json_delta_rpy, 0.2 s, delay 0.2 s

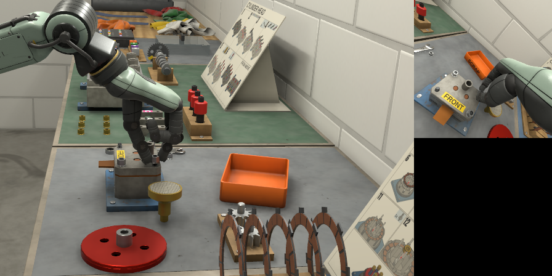R 542 162 93, 6 4 -100, 83 55 7, 0, tips 19 43 149, 21 71 150, 8 52 88, -14 49 78. Camera 911 -761 452, -27 91 -31, 95 30 5

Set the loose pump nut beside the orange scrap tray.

{"arm": {"position": {"x": -0.1, "y": -0.3, "z": 2.8}, "middle": {"middle_x": 0.0, "middle_y": -0.2, "middle_z": -1.5}, "ring": {"ring_x": 0.0, "ring_y": 0.0, "ring_z": -1.7}}}
